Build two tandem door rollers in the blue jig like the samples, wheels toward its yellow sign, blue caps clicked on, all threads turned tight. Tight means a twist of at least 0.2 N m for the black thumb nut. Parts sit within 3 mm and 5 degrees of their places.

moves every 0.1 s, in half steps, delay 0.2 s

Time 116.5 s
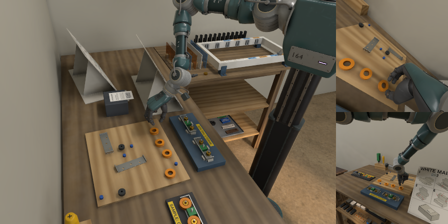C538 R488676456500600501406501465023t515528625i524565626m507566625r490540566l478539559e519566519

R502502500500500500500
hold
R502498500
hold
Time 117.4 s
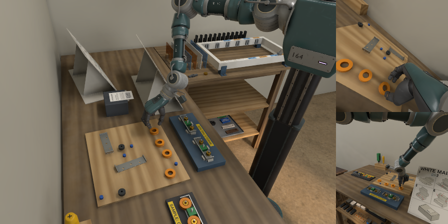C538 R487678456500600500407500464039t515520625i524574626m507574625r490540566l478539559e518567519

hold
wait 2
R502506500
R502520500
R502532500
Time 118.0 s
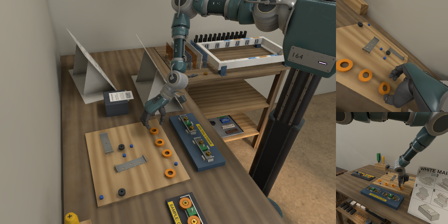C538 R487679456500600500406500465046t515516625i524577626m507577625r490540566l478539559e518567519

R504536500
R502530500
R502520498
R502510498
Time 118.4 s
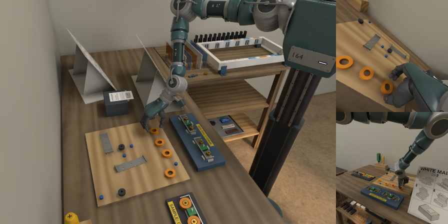C538 R487686456500600500407500464046t515516625i524577626m507577625r490540566l478539559e517572516

R504502500
hold
hold
hold
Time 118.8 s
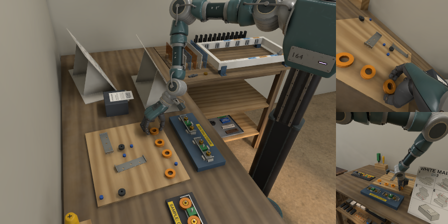C538 R487687456500600500407500464046t515516625i524577626m507577625r490540566l478539559e517573515

Rt500507500i500494500m500495500
hold
Ri500494500m500495500
Rt500506500i500493500m500495500
Rt500500499i500498499m500495500
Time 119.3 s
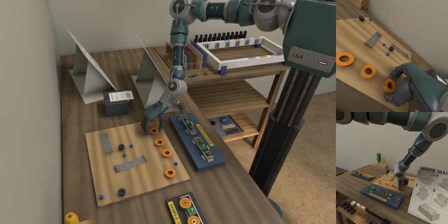C538 R487687456500600500407500464036t515522625i524572626m507573625r490540566l478539559e517573515

Rt500503499i500497499m500499500
Rt501508498i499497499m500499499r500500499l501500499
Rt501514497i499495499m500498498r500500497l501500497
R504490498t501514497i499494499m500496498
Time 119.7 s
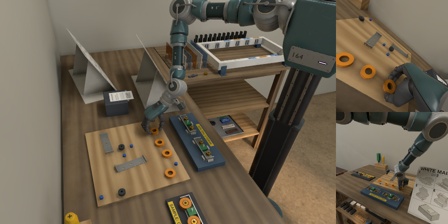C538 R487687456500600500407500464034t515522624i524571626m507572625r490540566l479539559e517573515

R506474499t501512498i499493499m499495499r500500497
R517456491r500500497l501500498
R534442481r500500497l501501498
R560440463r500500497l501501498
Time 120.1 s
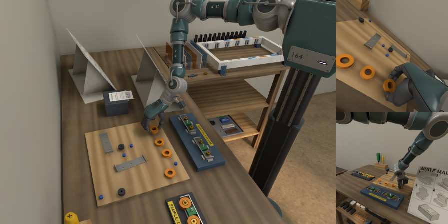C538 R488682455500600500407500465033t515523624i524571626m506572625r490540562l479539556e517570517

R583448445r500500497l500500498
R605466431
R615480426r500501498l500500498e478542458
R617490424
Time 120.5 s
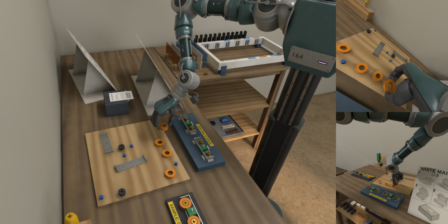C538 R507672444500600500406500465033t515523624i524571626m506571625r491540559l479539553e517570517

R615496422
R615502426r499501499l500501499
R609500432
R596504440e500578416
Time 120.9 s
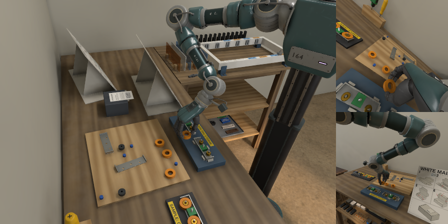C538 R527671430500600500406500465033t515523624i524571626m506571625r491541558l479540552e512585502

R577512453r500501499l500501499e505564424
R551520468
R528524484
R510520497r500501499
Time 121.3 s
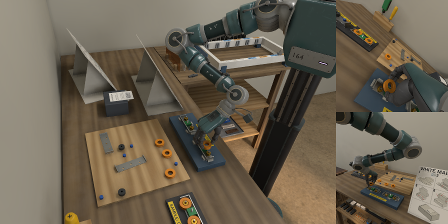C538 R543673419500600500406500465033t515523624i524571626m506571625r490542557l478541551e513599487

R504510500
hold
hold
R504504498
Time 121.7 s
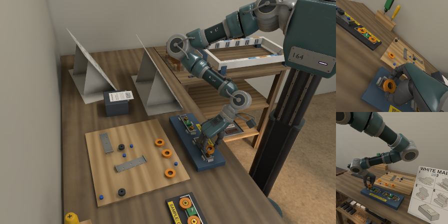C538 R544676419500600500406500465033t515523624i524571626m506571625r490543556l478542551e514601485

R504510498
R504512500
R502510500
R502510500
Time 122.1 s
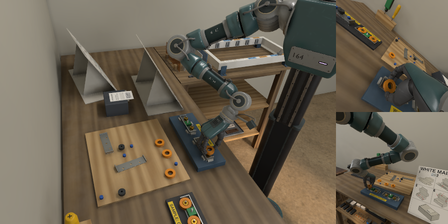C538 R544678419500600500406500465033t515523624i524571626m506571625r490543556l478542551e514602485

R504510500
hold
hold
Rt501509499i499494499m500496499
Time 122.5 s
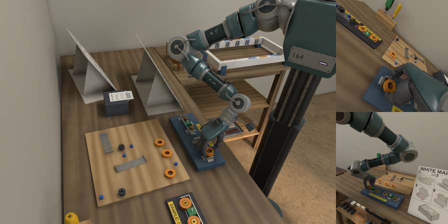C538 R544679419500600499406500465033t515523624i524571626m506571625r490543556l478542551e515603485

R502500500502500500500t500503500i500498500m500499500
Rt500499500i500501500m500501500
Rt500499500m500502500
Rt500499500i500503500m500502500
Rt500498500i500503500m500503500
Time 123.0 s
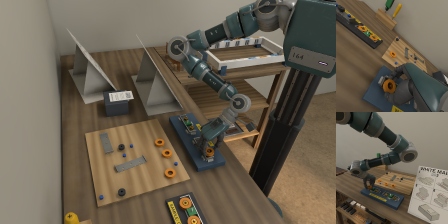C538 R544679419500600500406500465035t514521625i524571626m506572625r490543556l478542551e515603485

Rt500495500i500508500m500505500r500499501l500499501
Ri500505500r500497503l501497503
Rt501497500r500498506l500499504
Rl500499503
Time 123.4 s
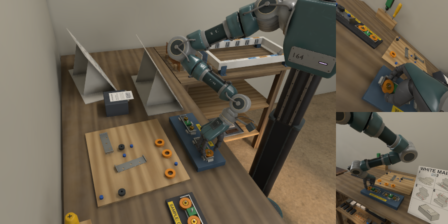C538 R544679419500600500406500465045t514517625i524577626m506577625r490541557l478540552e515603485

R504496500m500499500l500501504
R504482500r500500502l501499504
R496468500r500500502
R472462501r500500502l500499502
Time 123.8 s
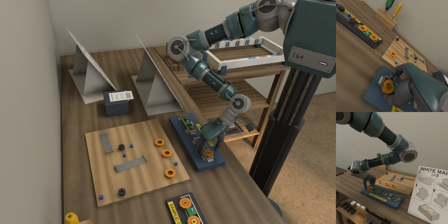C538 R544678419500600500406500465046t515516625i524578626m506577625r490540562l479540557e515602485

R439466505i500499500r500500502l500500502
R405478507r500500502e481428551
R383492509r500500502e485426553
R377500509e491434549
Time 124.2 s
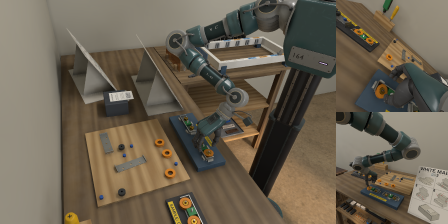C538 R532672419500600500406500465046t515516625i524577626m506577625r490540565l479539559e512593491

R383504509e498452540
R403512507e500468526
R427522505
R458526502
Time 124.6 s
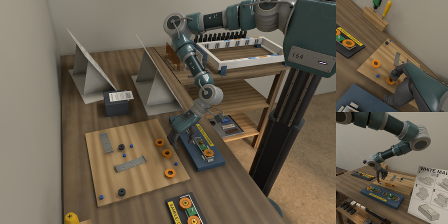C538 R510672421500600501406500465046t515516625i524577626m506577625r490540566l479539560e510583499

R480524502
R496516502
hold
hold
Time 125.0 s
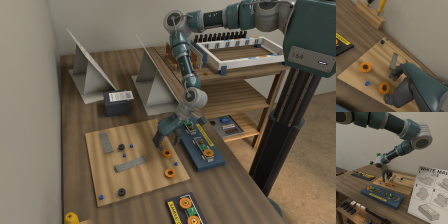C538 R502678422500600501406500465046t515516625i524577626m506577625r490540566l479539560e511583499

hold
R502514498
R502530498
R504536498
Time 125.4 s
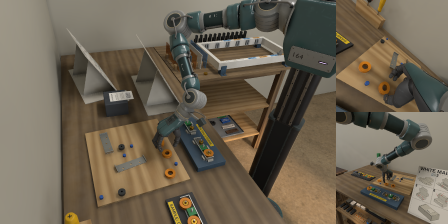C538 R502678422500600501406500465046t515516625i524577626m506577625r490540566l479539560e511584498

R502532500
R502524500
R504516500
hold
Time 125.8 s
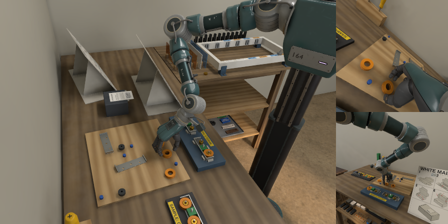C538 R502685422500600501406500465046t515516625i524577626m506577625r490540566l479539560e511588496

hold
hold
R502500500t500506500i500494500m501495500
R500500502
Ri500494500m500495500
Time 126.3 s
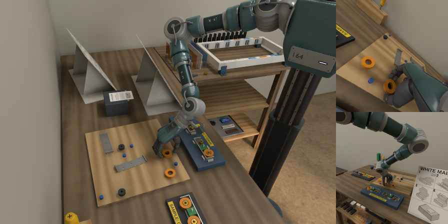C538 R502687422500600501406500465044t515517625i524576626m506576625r490540566l479539560e511588496

Rt500505500i500493500m500495500
Rt500500499i500498500m500495500
Rt500502499i500497499m500499499
Rt500507499i499497499m500499499l500500499
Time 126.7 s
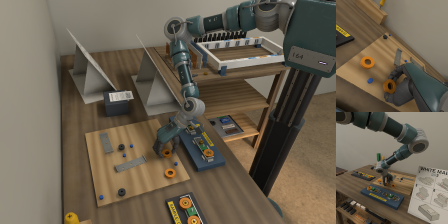C538 R502687422500600501406500465035t515521625i524570626m506571626r490540566l479539560e511588496

Rt501513498i499495499m500498499r500500497l500500498
Rt501515498i499494499m500495499l501500497
Rt501513497i499493498r500500497
R504492500i499492498m500494498r500500497l501501497
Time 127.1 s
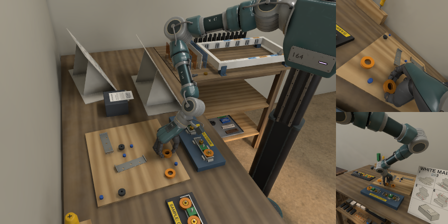C538 R502687422500600501406500465033t515522624i524570626m507571625r490540564l479539558e511588496

R504478500r500500497
R506460501l500500498
R514444503r500500497l500500498
R535440511
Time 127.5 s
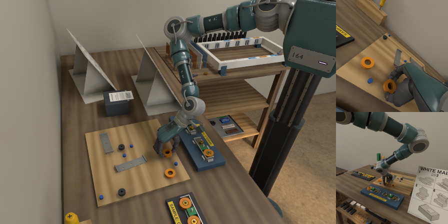C538 R502683422500600501406500465033t515522624i524570626m507570625r490540561l479540555e511586497

R562442522r500501497l500501498e502472526
R587458532e504482522
R605476536
R607492538t502512498r499501499l500501499
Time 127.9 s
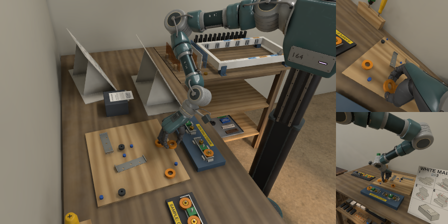C538 R510673425500600500406500465033t515522624i524570626m507570625r491540558l479540553e511581502

R601500533500498500500
R584506530
R566516522500500500500m499495499r500501499l500501499
R543522514
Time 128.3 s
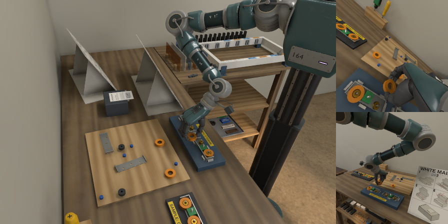C538 R531671432500600500407500464033t515522624i524570626m507570625r490541557l478541552e513586503

R521522508
R508516503
hold
hold
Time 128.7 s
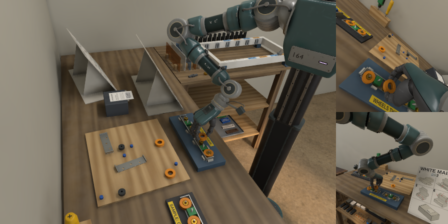C538 R538675435500600500407500464033t515522624i524570626m506570625r490542556l478542551e514591501

R502500500
hold
R502502500
R502508498
R504512498
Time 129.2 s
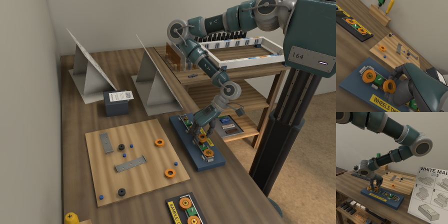C538 R538676435500600500407500464033t515522624i524570626m506570625r490542556l478542551e515591501

R504510498e497500494
R502508500t500513497r500501500
R500508500
R502508500
